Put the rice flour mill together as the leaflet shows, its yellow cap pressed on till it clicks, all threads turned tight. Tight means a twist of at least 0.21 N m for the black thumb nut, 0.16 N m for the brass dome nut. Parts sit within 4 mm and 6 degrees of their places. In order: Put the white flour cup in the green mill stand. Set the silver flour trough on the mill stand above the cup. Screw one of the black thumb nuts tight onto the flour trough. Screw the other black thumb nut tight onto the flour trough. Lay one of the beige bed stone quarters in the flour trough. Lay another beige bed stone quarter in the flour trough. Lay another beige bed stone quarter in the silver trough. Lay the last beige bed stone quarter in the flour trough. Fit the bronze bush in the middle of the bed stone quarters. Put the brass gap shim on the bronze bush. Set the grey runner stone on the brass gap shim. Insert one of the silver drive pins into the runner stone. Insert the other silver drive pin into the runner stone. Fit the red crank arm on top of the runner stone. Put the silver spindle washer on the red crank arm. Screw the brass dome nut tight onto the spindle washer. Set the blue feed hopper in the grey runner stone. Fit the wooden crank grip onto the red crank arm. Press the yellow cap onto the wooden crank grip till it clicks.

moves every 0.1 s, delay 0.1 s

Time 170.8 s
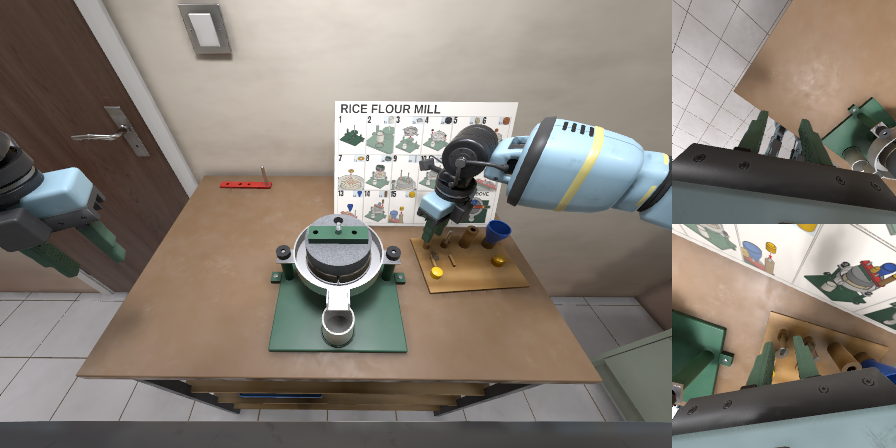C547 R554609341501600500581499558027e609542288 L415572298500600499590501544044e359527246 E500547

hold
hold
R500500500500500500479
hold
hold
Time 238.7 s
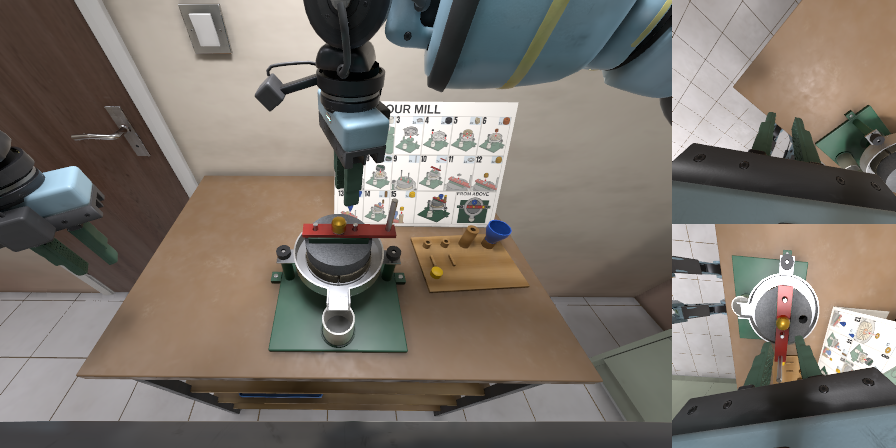C547 R503558321501600500470500595032e575510295 L415572298500600499585501552024e359528247 E500547

R534491508500516500506e526493490
R542504510500522500500
R550513512500525500504
R553518514500525500500
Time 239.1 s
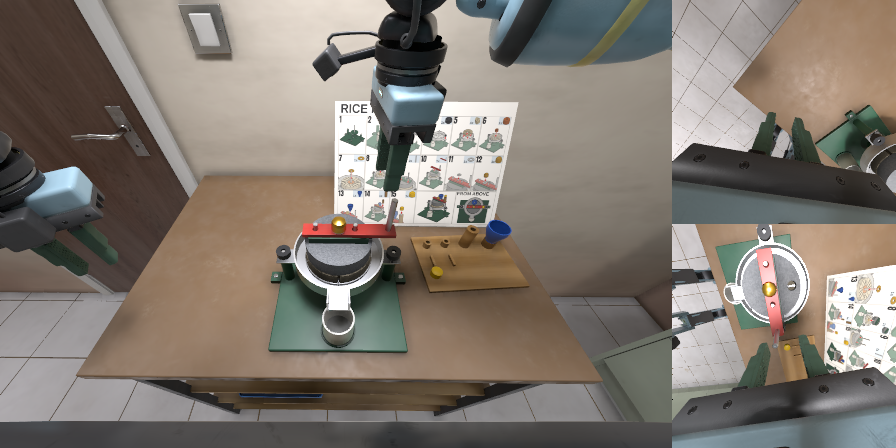C547 R520555325501600500495500600045e586507290 L415572298500600499585501552024e359528247 E500547

R554522514500523500505
R554522513500521499500e534510486
R553522513500521499504
R553522513501521500500
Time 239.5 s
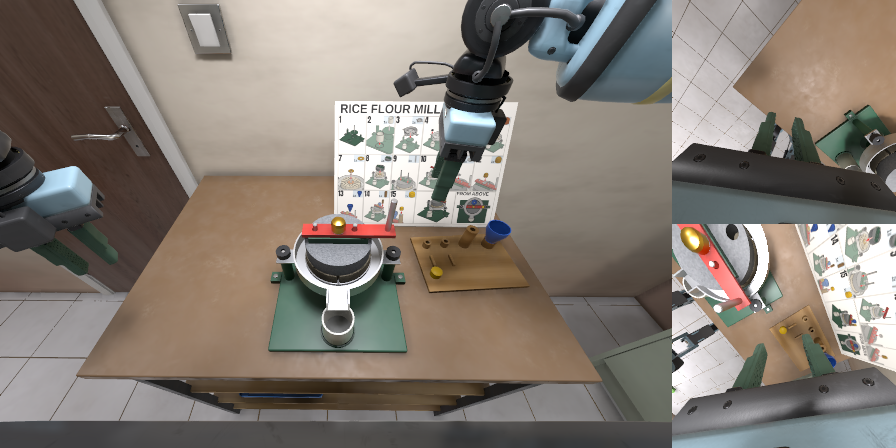C547 R543565331502600500529499596054e603513285 L415573298500600499585501552024e359528247 E500547

R554523513500521500505
R554521514500521500500
R553521514500521500504
R552521513501521500500e518511487
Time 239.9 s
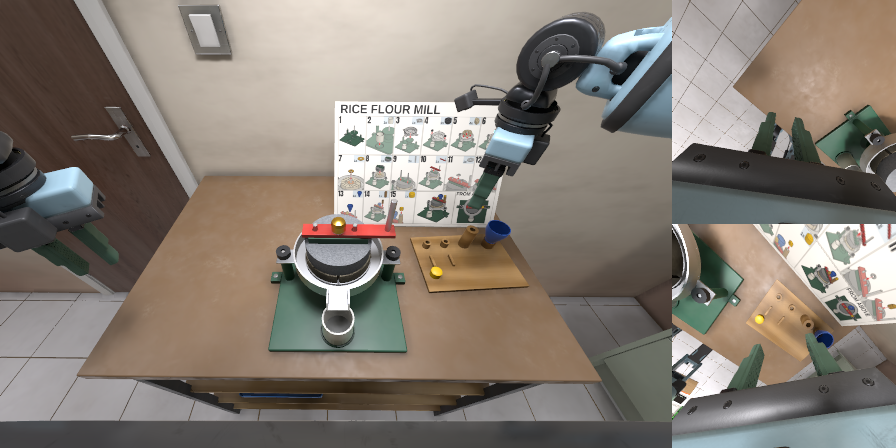C547 R567574337501600500558499582063e616520278 L415573298500600499585501552024e359528247 E500547

R551522513500521499503
R542521511500518499500
R532522508500515500500
R520521505501508500500
